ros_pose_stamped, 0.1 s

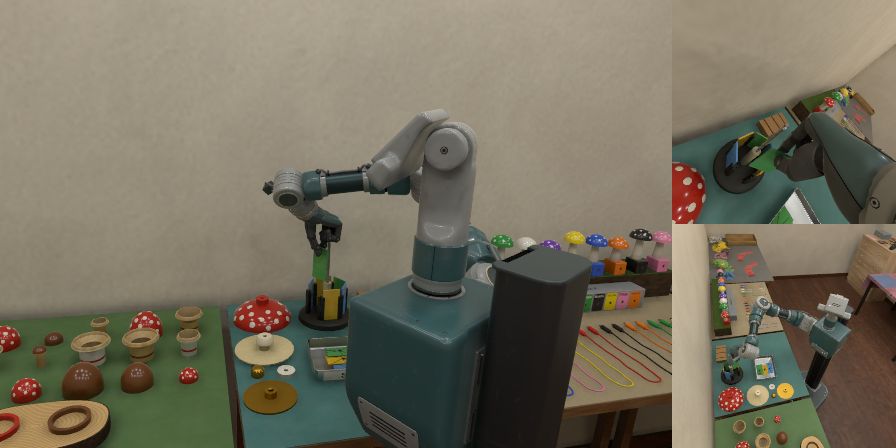R 575 -277 212, 3 -12 -99, -2 -99 12, 0, tips 15 37 124, 17 52 126, 6 44 69, -10 41 61, -21 40 55. Base. Camera -314 581 653, 67 -68 -29, -70 -71 5
pose: {position: {x: 0.5747, y: -0.2772, z: 0.2123}, orientation: {x: 0.998, y: -0.009, z: 0.013, w: 0.061}}
gripper: {position: 0.0000}
thumb: {thumb_x: 0.0151, thumb_y: 0.0375, thumb_z: 0.1243}
index: {index_x: 0.0168, index_y: 0.0524, index_z: 0.1259}
middle: {middle_x: 0.0063, middle_y: 0.0440, middle_z: 0.0689}
ring: {ring_x: -0.0098, ring_y: 0.0410, ring_z: 0.0609}
little: {little_x: -0.0213, little_y: 0.0402, little_z: 0.0549}
base: {forward: 0.0000, left: 0.0000, turn_left: 0.000}

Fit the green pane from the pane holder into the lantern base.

pose: {position: {x: 0.5861, y: -0.2738, z: 0.1965}, orientation: {x: 0.997, y: -0.048, z: 0.010, w: 0.062}}
thumb: {thumb_x: 0.0161, thumb_y: 0.0422, thumb_z: 0.1235}
index: {index_x: 0.0175, index_y: 0.0484, index_z: 0.1240}
middle: {middle_x: 0.0062, middle_y: 0.0440, middle_z: 0.0696}
ring: {ring_x: -0.0099, ring_y: 0.0412, ring_z: 0.0607}
little: {little_x: -0.0209, little_y: 0.0401, little_z: 0.0547}
